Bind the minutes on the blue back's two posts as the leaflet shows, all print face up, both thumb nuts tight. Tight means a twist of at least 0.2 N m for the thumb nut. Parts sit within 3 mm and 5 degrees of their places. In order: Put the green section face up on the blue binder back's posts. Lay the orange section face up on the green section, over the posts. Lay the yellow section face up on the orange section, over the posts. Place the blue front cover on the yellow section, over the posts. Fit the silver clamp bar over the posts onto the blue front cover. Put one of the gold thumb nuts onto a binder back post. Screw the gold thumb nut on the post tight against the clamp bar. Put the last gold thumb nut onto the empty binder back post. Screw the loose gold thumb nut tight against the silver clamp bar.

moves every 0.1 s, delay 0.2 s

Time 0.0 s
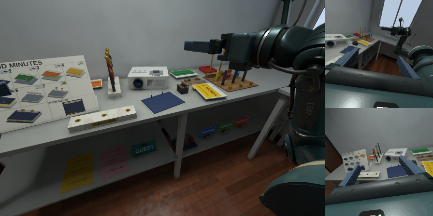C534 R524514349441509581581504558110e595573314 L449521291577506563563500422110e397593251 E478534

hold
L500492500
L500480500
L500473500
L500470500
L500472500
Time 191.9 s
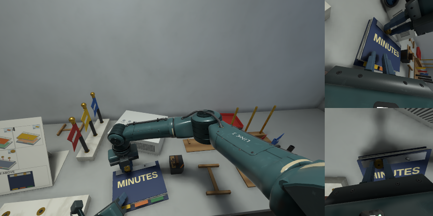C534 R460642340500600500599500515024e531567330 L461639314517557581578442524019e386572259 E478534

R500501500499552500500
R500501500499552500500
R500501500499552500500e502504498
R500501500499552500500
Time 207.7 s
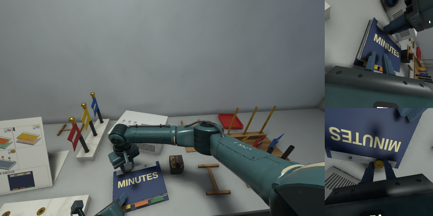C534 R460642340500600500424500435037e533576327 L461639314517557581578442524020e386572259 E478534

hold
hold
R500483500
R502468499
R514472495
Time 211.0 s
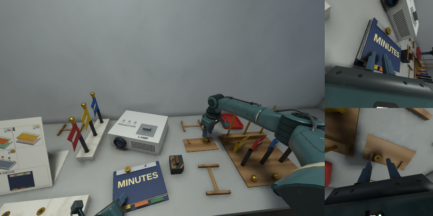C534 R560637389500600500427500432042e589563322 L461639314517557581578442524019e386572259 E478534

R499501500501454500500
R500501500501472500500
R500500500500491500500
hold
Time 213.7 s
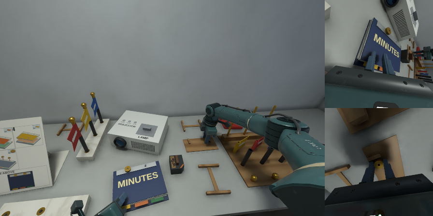C534 R560648389500600500499500400026e585567323 L461639314517557581578442524019e386572259 E478534

R499475498500499500500
R494478487500494500500e516486495
R489482475500489500500
R484484464499485500500
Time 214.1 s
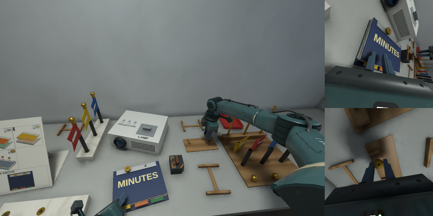C534 R559638387500600501503501400026e591563321 L461639314517557581578442524019e386572259 E478534

R482482459499482500500
R481482458500481500500
R480483459499481500500
R478486462499481500500
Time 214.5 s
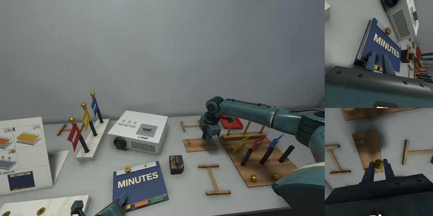C534 R552630370500600501528501404026e601558315 L461639314517557581578442524019e386572259 E478534

R477489467500481500500
R475493470499481500500
R473496474499482500500
R472498477500481500500
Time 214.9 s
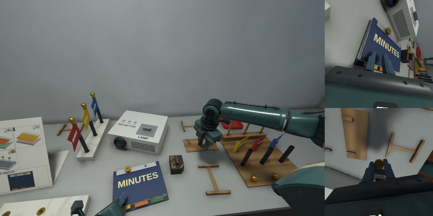C534 R542625355500600500554500416026e603556313 L461639314517557581578442524020e386572259 E478534

R472499479500481500500e488502510
R471500479500481500500
R472500481500482500500
R472501481500482500500
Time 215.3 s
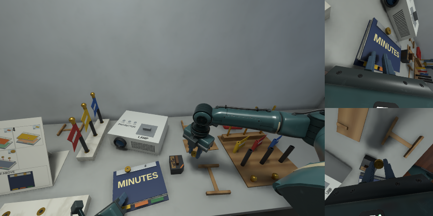C534 R530624345500600500576500435026e599558317 L461639314517557581578442524019e386572259 E478534

R471501481499481500500
R472500482500481500500
R472500484500482500500
R472501486500482500500
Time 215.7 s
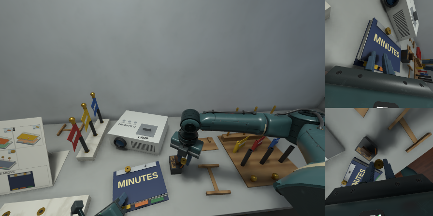C534 R518625336500600500591500459026e591561321 L461639314517557581578442524019e386572259 E478534

R471503489500482500500
R470505494500481500500
R469507501500481500500
R467509508500482500500
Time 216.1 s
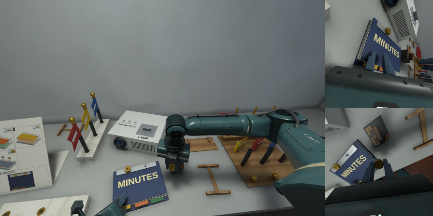C534 R507625331500600500598500482026e583563325 L461639314517557581578442524019e386572259 E478534

R466511513500482500500e466503510
R468511515500483500500e468502508
R471511516501484501500e470502506
R474510514501486501500
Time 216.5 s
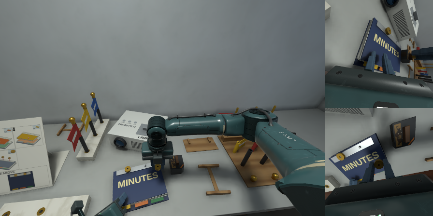C534 R491630336501600500599500514026e565566331 L461639314517557581578442524019e386572259 E478534

R478508512500489500500
R484506509500492500500
R489504506500494500500
R494502504500496500500
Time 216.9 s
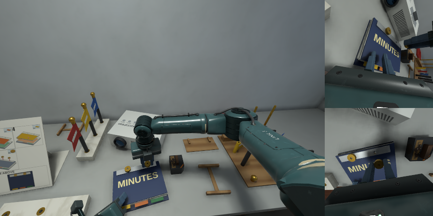C534 R481634341500600500595500531026e555567332 L461639314517557581578442524019e386572259 E478534

R497501502
hold
hold
hold
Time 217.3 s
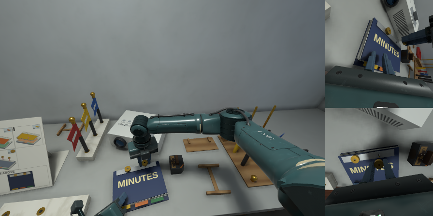C534 R479634342500600500594500534026e553567332 L461639314517557581578442524019e386572259 E478534

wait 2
R501505505
R501509509
R500510507
R499508503
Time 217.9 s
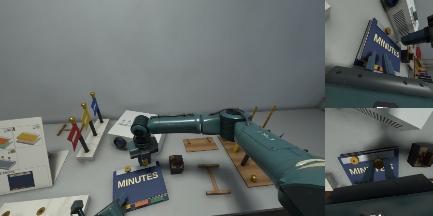C534 R480636344500600499594500534026e553568332 L461639314517557581578442524020e386572259 E478534

R500507501501500500500
R500507501
R500506501
R500505500
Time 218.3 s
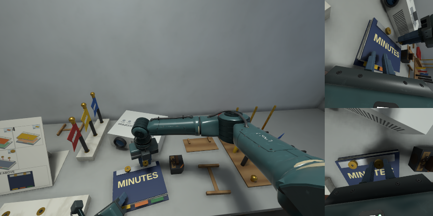C534 R480639345500600500594500534026e552569331 L461639314517557581578442524020e386572259 E478534

hold
hold
R500501500
hold
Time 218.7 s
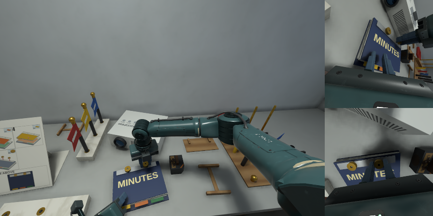C534 R480641345500600501594500534026e552570331 L461639314517557581578442524019e386572259 E478534

hold
R500501500
R500503500
R500504500
R500504500
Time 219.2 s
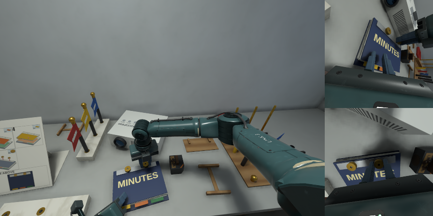C534 R480641345500600500594500534026e552570331 L461639314517557581578442524019e386572259 E478534

hold
R500504500500504500500
R500504500499523500500
R500504500499543501500
